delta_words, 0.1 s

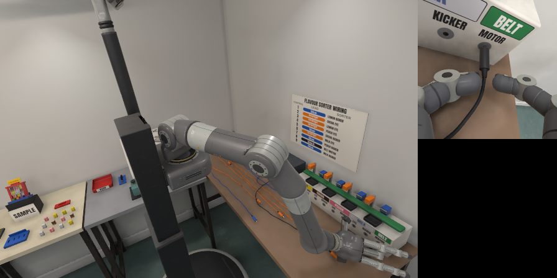R 522 845 551, 88 47 7, 32 -47 -83, 11, tips 0 -19 158, 30 122 159, 0 16 160, -30 123 158. Base. Camera 882, -6 45 89, 99 14 0

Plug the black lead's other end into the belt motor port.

R right 1 up 1 close 9t500505500i500502498m500495500r500501499 B500500500
